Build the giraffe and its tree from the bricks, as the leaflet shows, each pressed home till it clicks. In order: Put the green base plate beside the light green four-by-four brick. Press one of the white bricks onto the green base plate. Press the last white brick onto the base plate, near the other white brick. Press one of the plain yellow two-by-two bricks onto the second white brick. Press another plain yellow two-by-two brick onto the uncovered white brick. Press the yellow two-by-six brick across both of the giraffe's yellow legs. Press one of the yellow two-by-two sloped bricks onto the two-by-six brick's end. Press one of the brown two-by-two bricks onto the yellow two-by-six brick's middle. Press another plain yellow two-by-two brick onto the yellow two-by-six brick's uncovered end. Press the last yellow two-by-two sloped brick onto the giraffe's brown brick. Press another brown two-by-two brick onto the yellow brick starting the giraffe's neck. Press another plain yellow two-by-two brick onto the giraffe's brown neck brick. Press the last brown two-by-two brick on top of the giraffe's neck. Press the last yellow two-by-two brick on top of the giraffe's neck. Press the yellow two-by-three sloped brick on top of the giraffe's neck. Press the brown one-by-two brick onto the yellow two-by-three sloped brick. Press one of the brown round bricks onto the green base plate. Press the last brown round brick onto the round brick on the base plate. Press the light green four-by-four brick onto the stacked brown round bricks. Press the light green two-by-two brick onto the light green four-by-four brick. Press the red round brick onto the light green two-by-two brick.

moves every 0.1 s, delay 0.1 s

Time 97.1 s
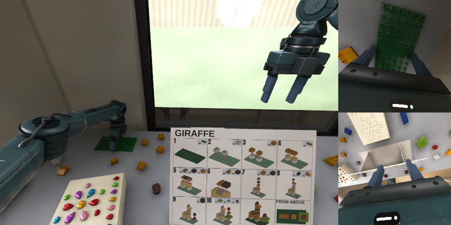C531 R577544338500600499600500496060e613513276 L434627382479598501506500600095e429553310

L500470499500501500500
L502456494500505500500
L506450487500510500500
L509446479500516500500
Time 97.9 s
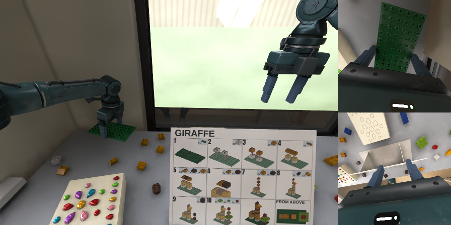C531 R577544338500600499600500496060e613513276 L438596372480598507531499595095e410529303

L514448467500523500500
L514449468499523500500
L514448468499523500500e488477482
L514449468499523500500e490477482
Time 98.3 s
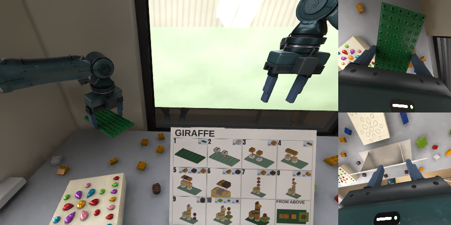C531 R577544338500600499600500496060e613513276 L444572357484598514565499576095e401519294

L514449468499523500500
L512457473499520500500
L509468480500515500500
L505482489500508500500
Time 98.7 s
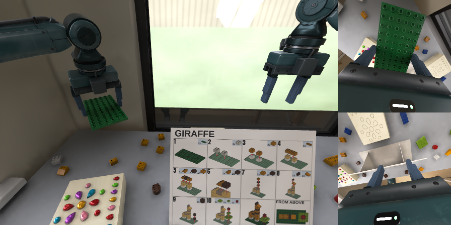C531 R577545338500600499600500496060e613513276 L449552344489598518585500553095e397511288

hold
L501500500
hold
hold
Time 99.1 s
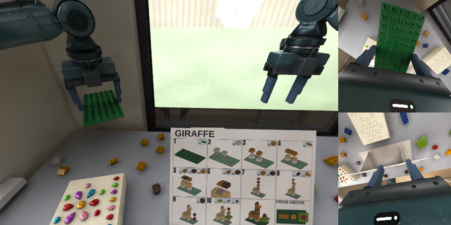C531 R577545338500600499600500496060e613513276 L451548341490598519589500546095e397510286

B499499500
B499497500
B499495500
B499493500
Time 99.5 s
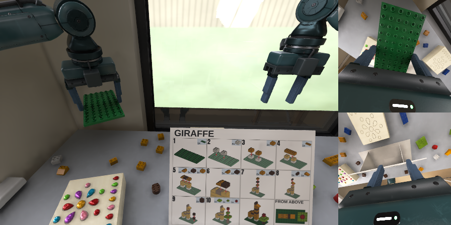C531 R577545338500600499600500496060e613513276 L451548341490598519589500546095e397510287

B499491500
B499488500
B499486500
B498485500
